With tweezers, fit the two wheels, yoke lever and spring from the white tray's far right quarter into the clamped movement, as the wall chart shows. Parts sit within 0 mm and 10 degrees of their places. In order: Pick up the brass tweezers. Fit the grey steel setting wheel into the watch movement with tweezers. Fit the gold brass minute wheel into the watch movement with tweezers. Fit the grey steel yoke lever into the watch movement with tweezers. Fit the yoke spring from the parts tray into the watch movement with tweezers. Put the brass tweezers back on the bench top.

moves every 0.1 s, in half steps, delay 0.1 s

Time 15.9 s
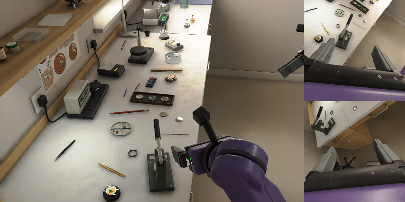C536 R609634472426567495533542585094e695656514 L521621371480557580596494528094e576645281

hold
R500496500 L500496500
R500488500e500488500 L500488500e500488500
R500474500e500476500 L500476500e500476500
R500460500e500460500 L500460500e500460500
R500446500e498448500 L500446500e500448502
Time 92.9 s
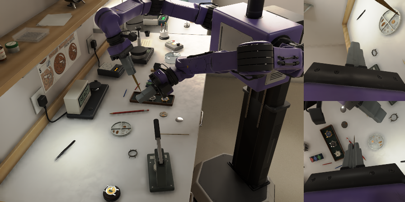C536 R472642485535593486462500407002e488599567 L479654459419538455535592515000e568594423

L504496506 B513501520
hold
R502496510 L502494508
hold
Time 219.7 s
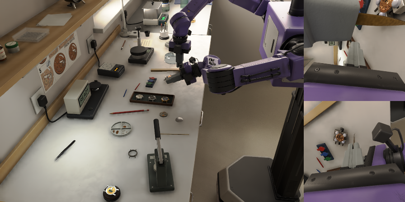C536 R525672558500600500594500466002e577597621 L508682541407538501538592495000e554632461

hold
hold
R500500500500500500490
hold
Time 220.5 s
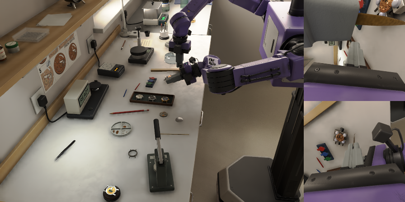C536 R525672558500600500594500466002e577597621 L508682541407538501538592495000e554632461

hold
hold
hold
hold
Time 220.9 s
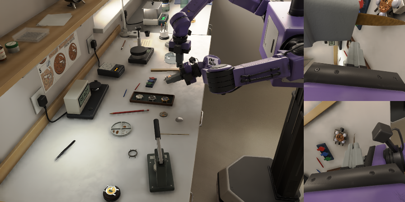C536 R525672558500600500594500466002e577597621 L508682541407538501538592495000e554632461

hold
R500498500
R500496500
hold
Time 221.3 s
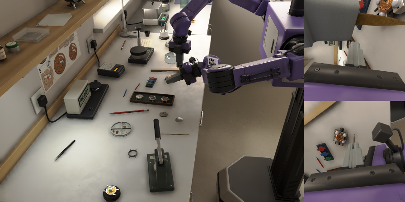C536 R525672558500600500594500466002e577597621 L508682541407538501538592495000e554632461

hold
hold
hold
hold
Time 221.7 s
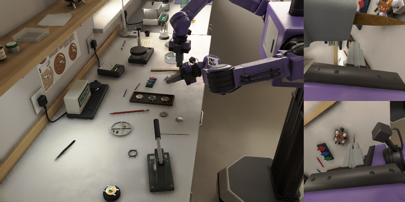C536 R525671558500600500594500466002e577597620 L508682541407538501538592495000e554632461

hold
hold
R500494500 L500494496
R500488500 L500490492
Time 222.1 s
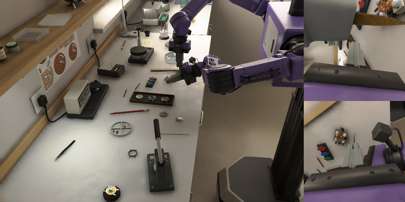C536 R525671558500600500594500466002e577597621 L508682541407538501538592495000e554632461

R500484500500498500500 L498486490
R502482500500494500500 L498486490
R500480502500486500500 L498488492
R500478504500478500500 L496490494500502500500
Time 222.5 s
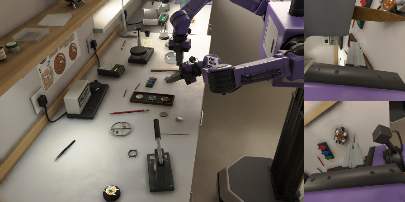C536 R525669558500600500595500467002e578596621 L508680539407538501538592495000e554630460

R498476504500470500500 L494494498500504500500
R498474504500466500500 L492494500
R496474504500464500500 L490496504498506500500
R496476504500466500500 L486496507498506500500
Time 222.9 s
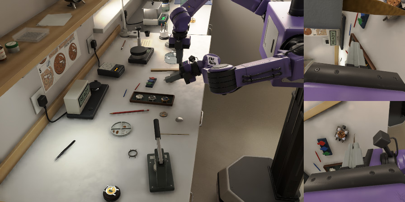C536 R524665559500600500598500482002e579594621 L507679539408538503538592494000e554630458

R496482504500470500500 L484496511498508500500
R496484504500472500500 L483496513498508500500
R496488504502470500500 L481496515496508500500
R496488506502468500500 L481496517496510500500
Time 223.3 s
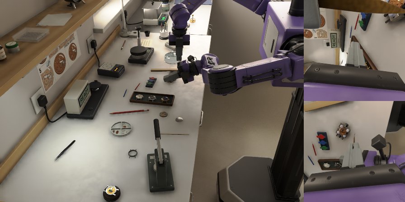C536 R524662559500600500600500499002e579593621 L505678541408538506537592492000e554630458

R496490506500466500500 L481498517496510500500e502512498
R496492506500464500500 L481498517496510498500e502512498
R494494508500462500500 L481500515496508498500e502512496
R494494508500460500500 L481498515498508500500e500504502
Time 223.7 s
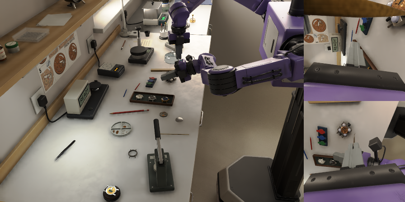C536 R523661560500600500599500514002e579592621 L502678543408538509537592488000e554631458

R492496508500458500500 L483500517498508500500
R492496508500456500500 L485500515498508500500
R490498508500456500500 L485500515498508500500
R492500510500456500500 L485500513498508500500
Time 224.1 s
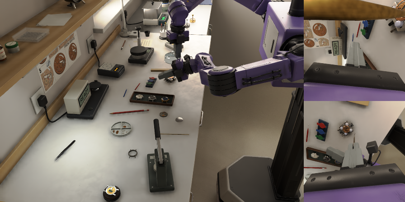C536 R522660561500600500592500538002e580592621 L499678546409539512537592485000e554632459

R492500508500458500500 L485502513498506500500
R492500508500460500500 L486502511498504500500
R492500508500462500500 L488502510498504500500
R492500508500462500500 L490502510
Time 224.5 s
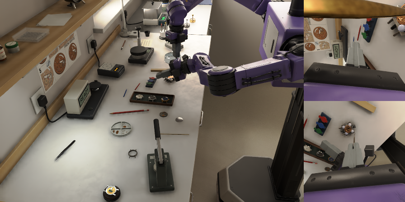C536 R521660563500600500583500556002e580592621 L497678547409539515536592483000e554632459

R492502508500464500500 L490502508
R492502508500464500500 L490502508500502500500
R492502508500464500500 L490502508
R492500508500462500500 L490504508
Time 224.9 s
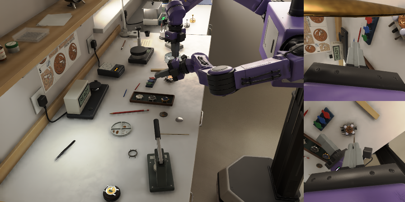C536 R519660564500600500569500573002e579593621 L495678549409539516536592482000e554633460

R492500508500460502500 L490504508
R492500510500458502500 L492504508
R492500510500456500500 L492504508
R490500510500452500500 L492504508
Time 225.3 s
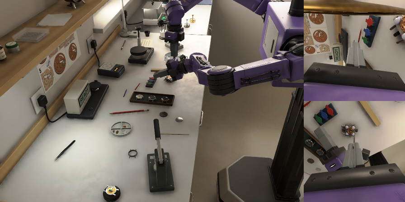C536 R518661565500600500554500584002e580593621 L493679550409539516536592482000e554633461

R490502510500452500500 L494504506
R490504508500454500500 L496502504
R492504508500458500500
R494504506500462500500
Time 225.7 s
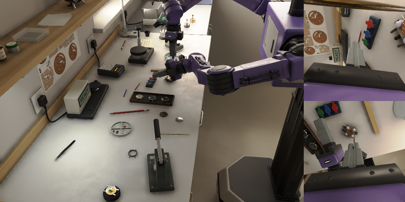C536 R517661567500600500532500595002e579593621 L492680551409539516536592482000e554633463

R494504504500466500500
R494506502500470500500
R496508500500474500500
R498510498500478500500
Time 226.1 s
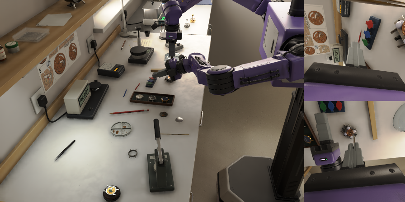C536 R516662568500600500511500599002e579594621 L492680551409539516536592482000e554634463

R498514496500478500500
R498518494500476500500
R500516496500480500500
hold
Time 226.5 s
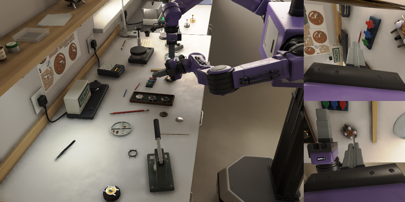C536 R515664567500600500499500600002e578595621 L492680551409539516536592482000e554634463

hold
R500500500
hold
hold
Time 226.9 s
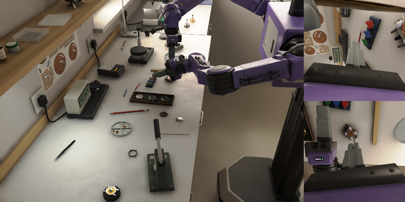C536 R516665567500600500495500600002e578595621 L492680551409539516536592482000e554634463

hold
R502502494
R506506490
R507510486
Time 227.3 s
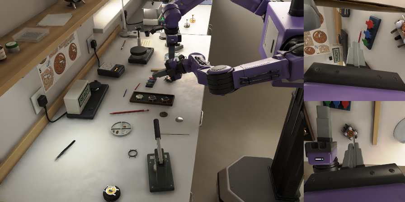C536 R515665567500600500495500600002e578595620 L492680551409539516536592482000e554634463

R507510486
R506508490
hold
hold
